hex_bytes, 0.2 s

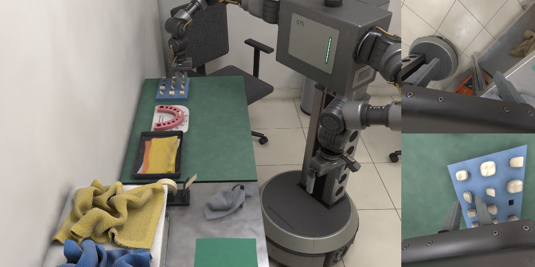R -143 1021 1693, 0 100 0, -100 0 3, 29. L 361 947 894, 0 100 1, -89 0 -45, 108. Base. Camera 1096, -3 63 78, 100 5 0

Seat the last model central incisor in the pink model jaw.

80A7FD883800800800BD5800800800800800800055800800800
